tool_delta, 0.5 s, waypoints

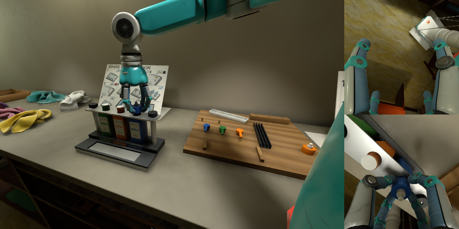R -113 151 411, 0 100 0, 94 0 -34, 32, tips 0 -23 123, 23 0 123, 0 23 123, -22 0 123. L -403 -110 -118, 0 100 0, 70 0 71, 126, tips 0 73 123, 73 0 123, 0 -73 123, -73 0 123. Base. Head -46 23. Camera 1110, 0 39 92, 100 0 0

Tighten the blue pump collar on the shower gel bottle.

R500499501500500600480t500508498i489500496m500488496r512500496 L500499500500500500500 E501500
